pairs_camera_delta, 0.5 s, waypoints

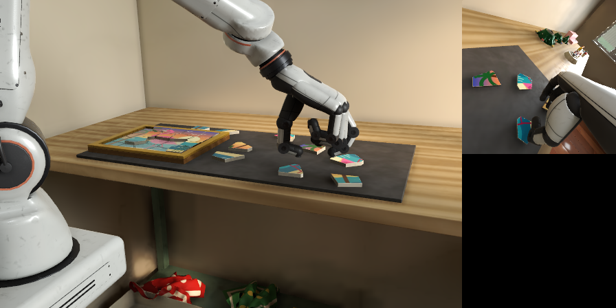R 169 8 871, 2 96 30, 100 1 -9, 28, tips 23 32 155, 24 101 157, 9 62 105, -14 57 94, -31 55 85. Camera 309, -3 -96 -29

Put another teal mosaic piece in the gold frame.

position x=+53 y=+23 z=-51 rotation rx=-0.2 ry=-2.7 rz=-1.7 grip=-1 thumb thumb_x=+0 thumb_y=+0 thumb_z=+0 index index_x=+0 index_y=+0 index_z=+0 middle middle_x=+0 middle_y=+0 middle_z=-1 ring ring_x=+0 ring_y=+0 ring_z=+0 little little_x=+0 little_y=+0 little_z=+0
